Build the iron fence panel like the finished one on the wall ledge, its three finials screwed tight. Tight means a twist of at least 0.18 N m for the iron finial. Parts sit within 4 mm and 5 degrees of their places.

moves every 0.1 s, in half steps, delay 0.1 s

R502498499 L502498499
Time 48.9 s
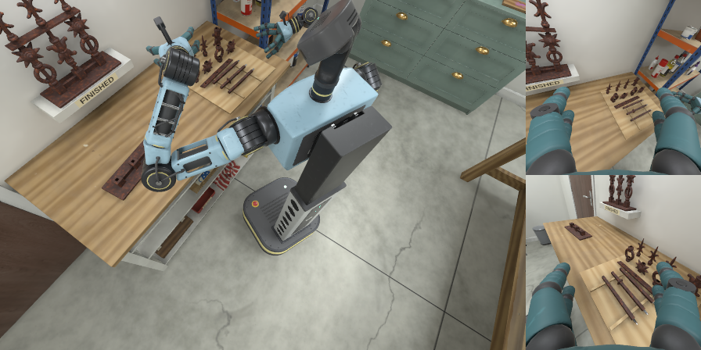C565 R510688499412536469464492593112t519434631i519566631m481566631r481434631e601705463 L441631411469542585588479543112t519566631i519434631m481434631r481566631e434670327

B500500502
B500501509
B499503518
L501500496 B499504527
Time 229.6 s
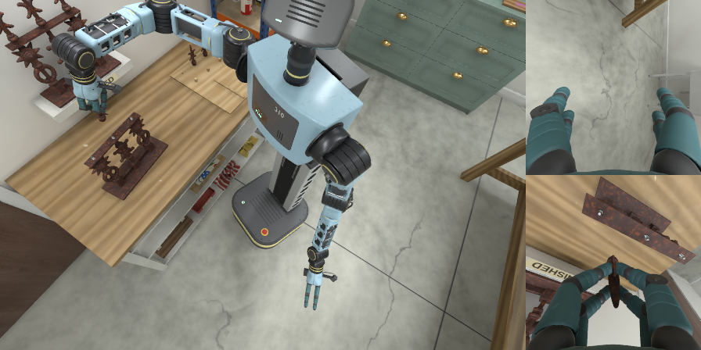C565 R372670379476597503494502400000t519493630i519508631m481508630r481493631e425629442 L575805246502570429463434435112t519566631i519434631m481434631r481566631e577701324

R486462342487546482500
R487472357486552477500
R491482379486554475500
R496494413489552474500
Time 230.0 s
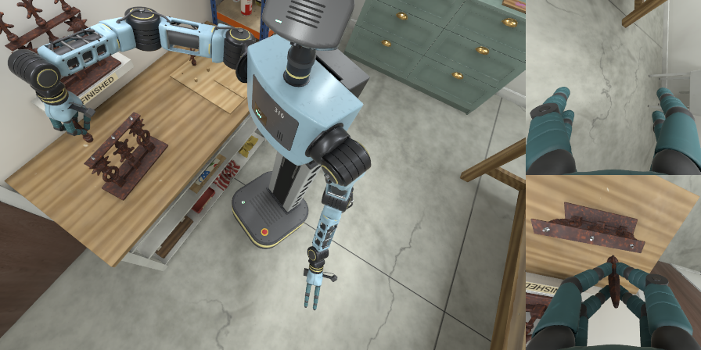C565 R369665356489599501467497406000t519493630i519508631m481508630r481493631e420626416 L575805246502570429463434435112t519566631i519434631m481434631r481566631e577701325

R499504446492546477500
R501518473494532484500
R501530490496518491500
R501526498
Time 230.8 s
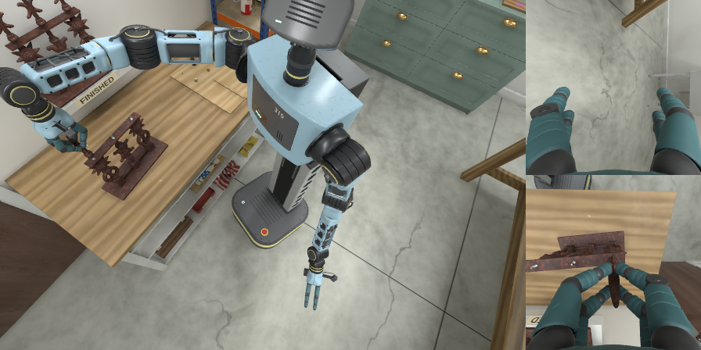C565 R369670349500600499448499415000t519493630i519508631m481508630r481493631e421628404 L575805246502570429463434435112t519566631i519434631m481434631r481566631e577701325

hold
R502498501
hold
Rt500523486
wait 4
R505498506
hold
R505498506
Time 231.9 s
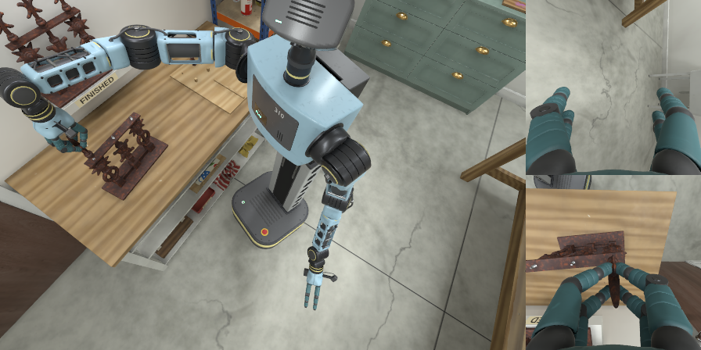C565 R369670349500600499448499415000t519493630i519508631m481508630r481493631e421628405 L575805246502570429463434435112t519566631i519434631m481434631r481566631e577701325

hold
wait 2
R501504502498502501500
R501510504495502503500
R501518504
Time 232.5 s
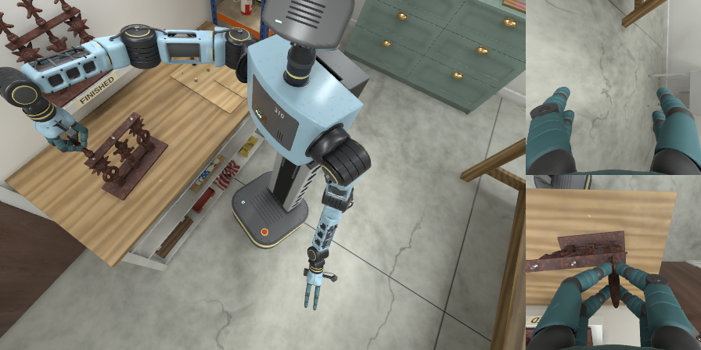C565 R369671349500600498447498415000t519493630i519508631m481508630r481493631e421628406 L575805246502570429463434435112t519566631i519434631m481434631r481566631e577701325

R501522504498508501500
R501518502498546499500i500462470m500464471r500536471
R502510501499582498500e500500500
R504502501499580498500
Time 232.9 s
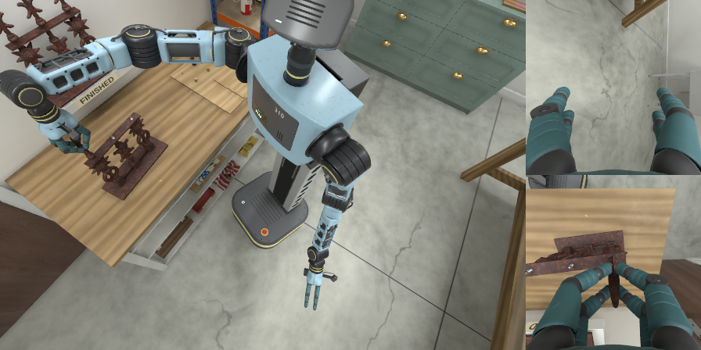C565 R369674349499600497438497422000t519493630i519508631m481508630r481493630e421630407 L575805246502570429463434435112t519566631i519434631m481434631r481566631e577700324

hold
hold
R501500502
hold
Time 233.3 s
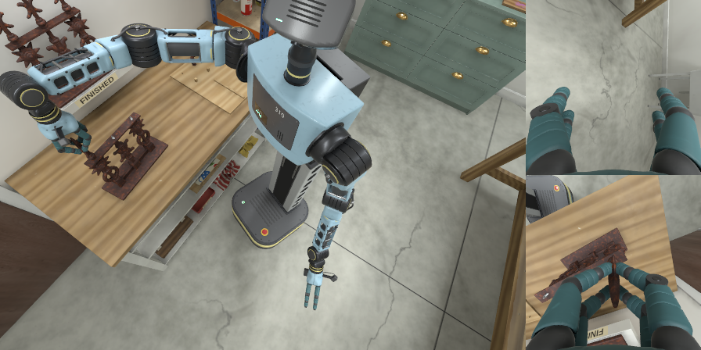C565 R369674349499600497418497443000t519493630i519508631m481508630r481493630e421629408 L575805246502570429463434435112t519566631i519434631m481434631r481566631e577700324

hold
R503500503496502505500t499518491i501470480m501471481r501529481
R505500504492502512500t500506497i500489495m500489495r500511495
R505502504489500518500t500499500i500501500m500501500r500499500
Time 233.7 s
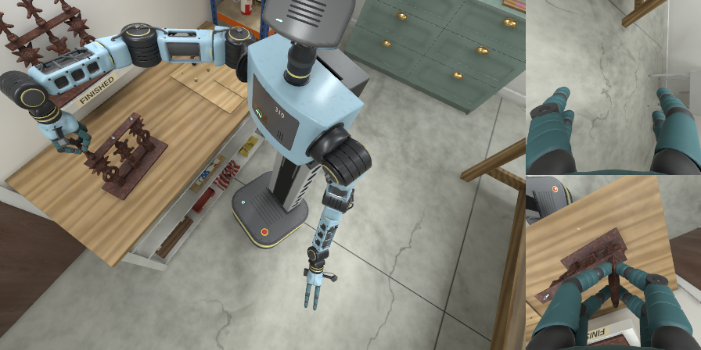C565 R369674350496600496417494444000t519492630i519509631m481508631r481493631e420630410 L575805246502570429463434435112t519566631i519434631m481434631r481566631e577700324

R507502504486500519500t500497500i500503500m500503500r500497500
R505504504486500521500t500495500i500504500m500504500r500495500
R508504502486500521500t500482500i500516500m500517500r500481500
R509506505486500521500t500474500i500527499m500527499r500473500
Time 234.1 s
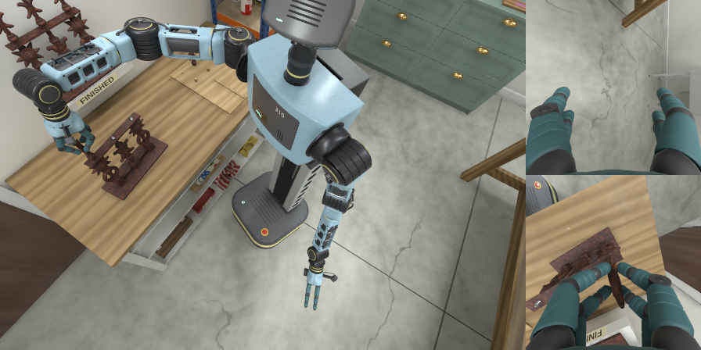C565 R369674350485598489419481445015t519485631i519515631m481515631r481486631e420631419 L575805246502570429463434435112t519566631i519434631m481434631r481566631e577700324

R514506508488500521500i500521500m500521500r500478500
R516508511488500521500
R513508514488500519500t500497500
R494508527490500514500
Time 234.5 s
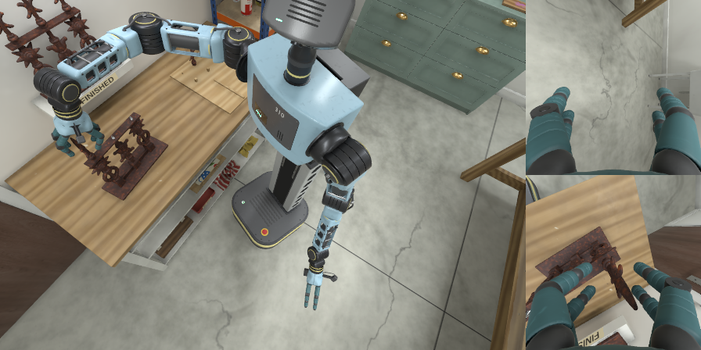C565 R371676351474595482422468447055t519464630i519536631m481535631r481465631e421633428 L575805246502570429463434435112t519566631i519434631m481434631r481566631e577700324

R476504547
R481502572
R504500587
R545500567
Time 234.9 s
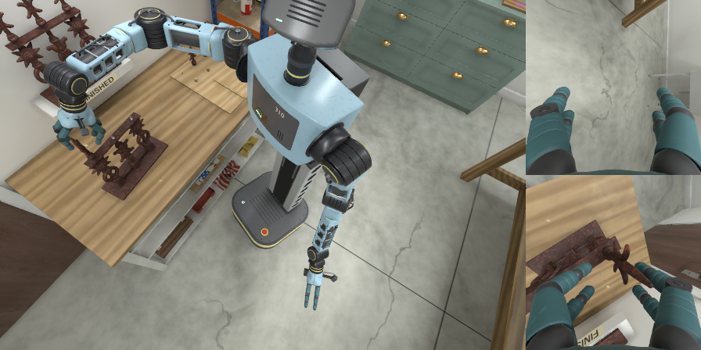C565 R368677360471593480423464448056t519464631i519536631m481536631r481464631e423634437 L575805246502570429463434435112t519566631i519434631m481434631r481566631e577700324

R576498532
R579498485e506492514
R567498449i500497499 Le498504506
R562498430i500496499
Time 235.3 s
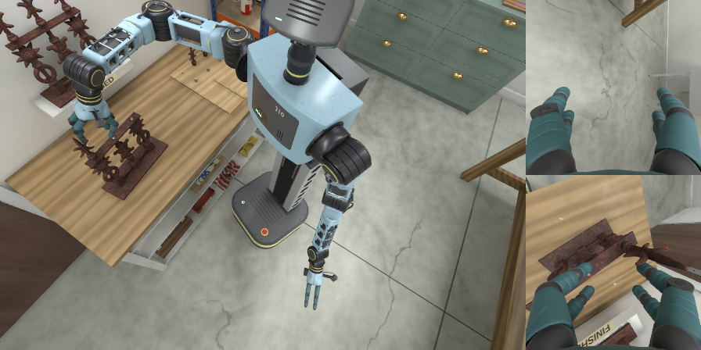C565 R378676362470593480423464448058t519464631i519538631m481536631r481464631e425634442 L575804246502570428463434435112t519566631i519434631m481434631r481566631e577700323

R560500424
R535498416i500498500
R500498415i500500501e480494419
R457498440e485494429
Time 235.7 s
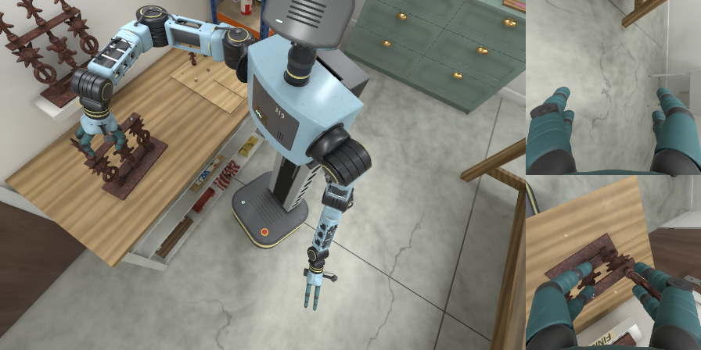C565 R384676349471593480423464448055t519464631i519535631m481535631r481464631e422634433 L575805246502570429463434435112t519566631i519434631m481434631r481566631e577700324

R428500475e491494452
R425500520m500503500
R436500554m500504500
R441500573m500505500
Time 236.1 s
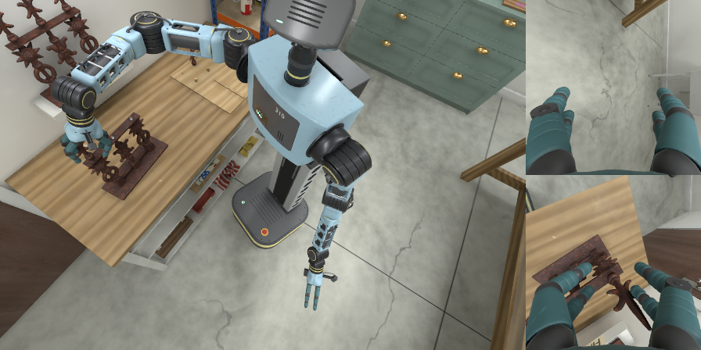C565 R374676347471594480423465447055t519464631i519536631m481534631r481464631e421633428 L575805246502570429463434435112t519566631i519434631m481434631r481566631e577701324

R446500580
R474500588m500502500
R512498589m500500501
R553498561m500499500
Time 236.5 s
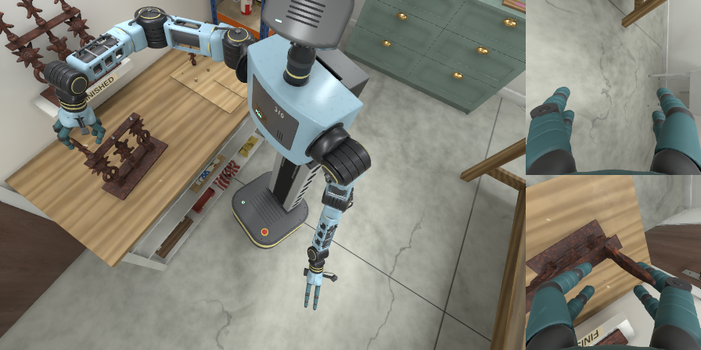C565 R368677360471593479423464447057t519464631i519537632m481538631r481464631e423634437 L575805246502570429463434435112t519566631i519434631m481434631r481566631e577700325

R579498523
R577498479i500497499
R566500444m500499500e491494472
R561500426
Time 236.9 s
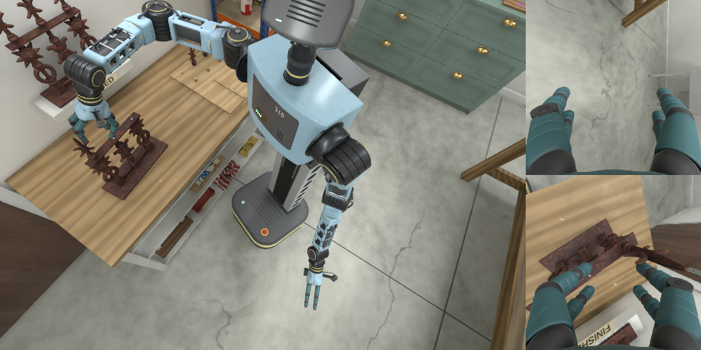C565 R379677361470593480423464448057t519464631i519537631m481536631r481464631e425634442 L575804247502570428463434435112t519566631i519434631m481434631r481566631e577700325

R558500421i500497499
R529498415i500499500
R490498418i500500501
R449498446
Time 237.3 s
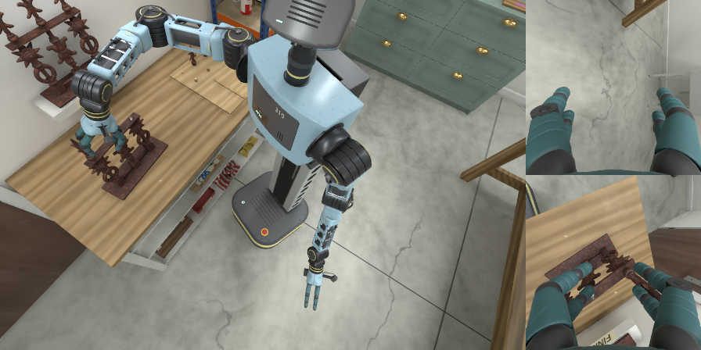C565 R384677348471593480423464448055t519464631i519535631m481534631r481464631e422634432 L575805246502570429463434435112t519566631i519434631m481434631r481566631e577700324

R425500485i500501500
R428500527m500504500
R443500554m500505501
R465498555
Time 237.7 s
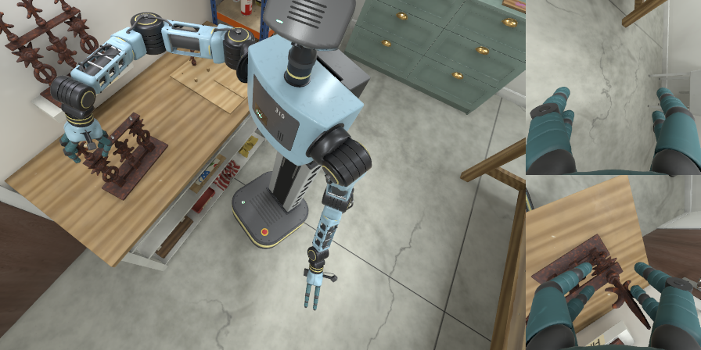C565 R374677348471594480423465447055t519464631i519536631m481535631r481464631e421634429 L575805246502570429463434435112t519566631i519434631m481434631r481566631e577700324

Rm500504500
Rm500502500
hold
R502500501m500498500
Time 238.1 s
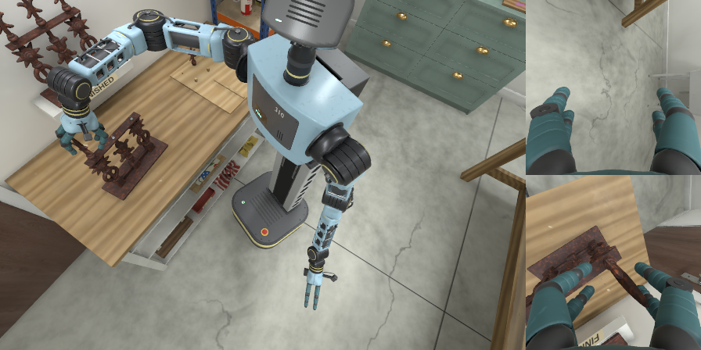C565 R371677352471593479423464447056t519464631i519536631m481539631r481464631e421634432 L575805246502570428463434435112t519566631i519434631m481434631r481566631e577700324

Rm500497500
hold
hold
R481498524
R468498547m500497499e506494523
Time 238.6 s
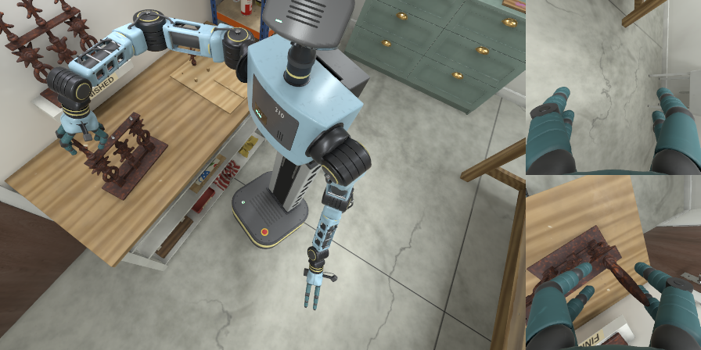C565 R371677352471593480423464447056t519464631i519536631m481538631r481464631e422634432 L575805246502570429463434435112t519566631i519434631m481434631r481566631e577700324

R487498573m500498499
R522498581m500499500
R559498555
R579498515
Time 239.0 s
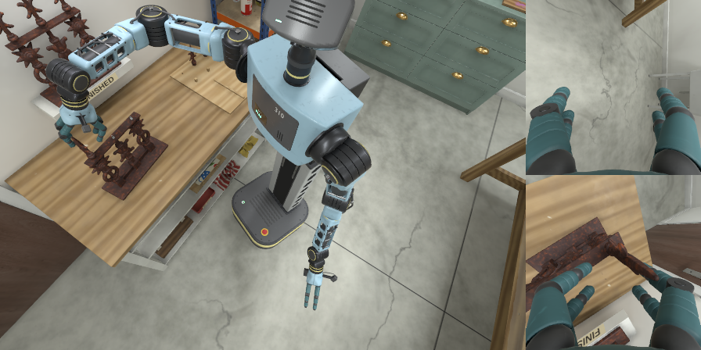C565 R370677362470593479423464448058t519464631i519538631m481535631r481464631e425634441 L575805246502570429462434435112t519566631i519434631m481434631r481566631e577700324

R577498470i500497500m500501500
R565500440i500496500
R560500424i500495500
R555500418
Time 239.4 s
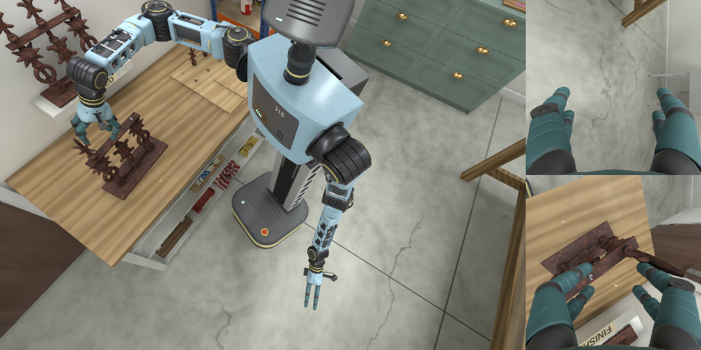C565 R380677359470593480423464448056t519464631i519537631m481536631r481464631e424634440 L575804246502570428463434435112t519566631i519434631m481434631r481566631e577700324

R520498416i500499500e483494429
R479498421i500501500e482492418
R442498454
R427500493
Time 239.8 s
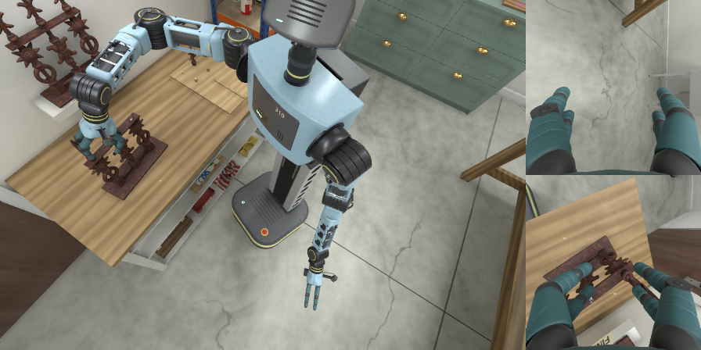C565 R383677346471594480423465448055t519464631i519535631m481534631r481464631e421634428 L575805246502570429463434435112t519566631i519434631m481434631r481566631e577700324

R429500536
R440500564m500504501
R444500578
R451500584m500503500
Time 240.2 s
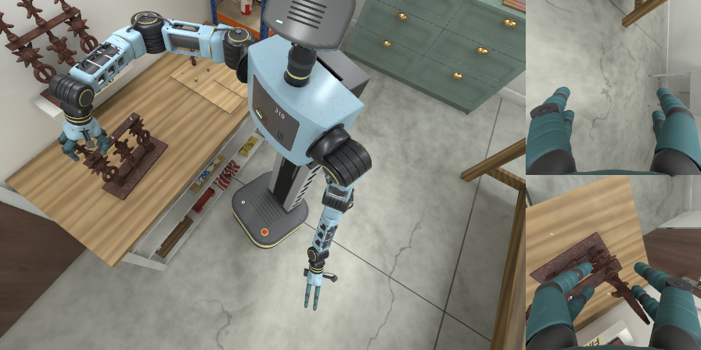C565 R372677350471594480423465447055t519464631i519535631m481536631r481464631e421634431 L575805246502570429463434435112t519566631i519434631m481434631r481566631e577700324

R489500586m500501500
R532498582m500499500
R566498546
R579498502
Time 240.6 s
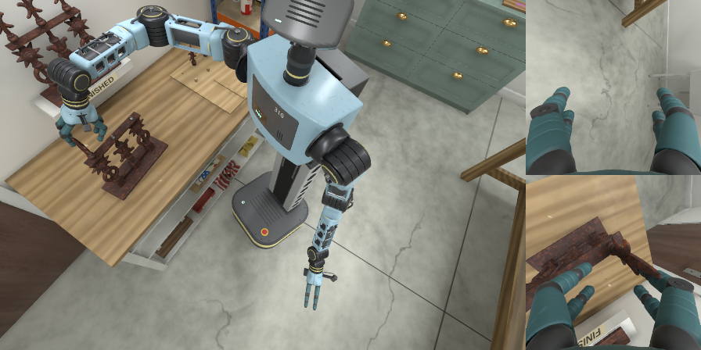C565 R370677363470593479423464448058t519464631i519539631m481537631r481464631e425635442 L575805246502570429463434435112t519566631i519434631m481434631r481566631e577700324

R575498463i500497500e496496493
R565500440i500496500e488494469
R556500421i500496500e482494449
R547500411i500497500e482494434
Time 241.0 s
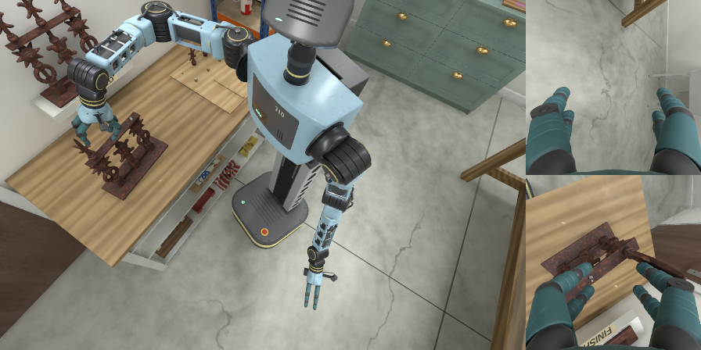C565 R381677359470593480423464448056t519464631i519536631m481537631r481464631e424634439 L575805246502570428462434435112t519566631i519434631m481434631r481566631e577700324

R511498420i500499500
R474496438501498498500i500501500
R457482461509490490500
R456466481518482480500m500502500
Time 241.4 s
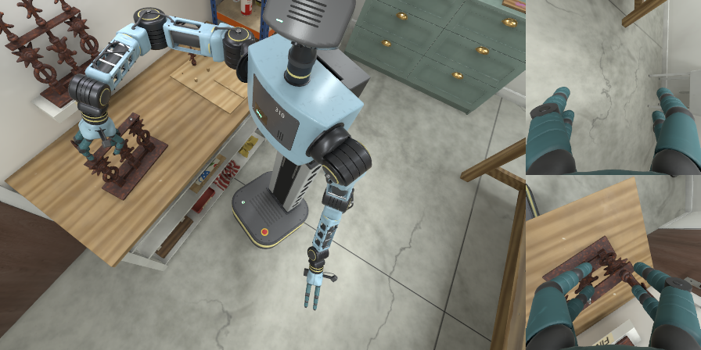C565 R382677347471594480423465447055t519464631i519535631m481533631r481464631e421633428 L575805246502570429463434435112t519566631i519434631m481434631r481566631e577700324

R452462501524476474500m500505500
R446466515527472470500
R443474523528470469500m500506500
R451480525528464469500t500506500i500494500m500495500r500506500
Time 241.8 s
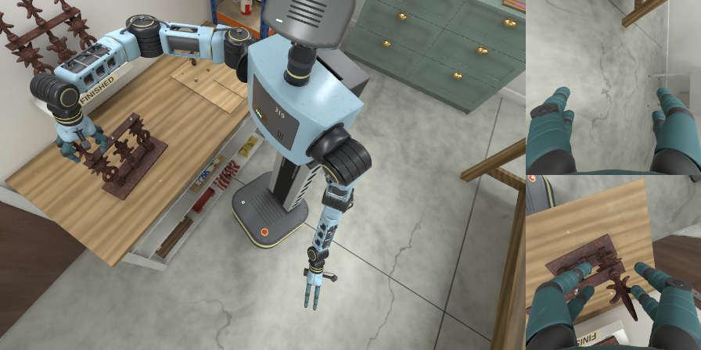C565 R374672346487599490427484434055t519464631i519536631m481535631r481464631e420630415 L575805246502570429463434435112t519566631i519434631m481434631r481566631e577700324

R470486518523436479500t500512500i500488500m500488500r500512500
R486492511514404489500t500512500i500488500r500512500
R498496506507378498500t500510500i500489500m500488500r500511500
R501498504502366501500t500507498i500489497m500489497r500511497
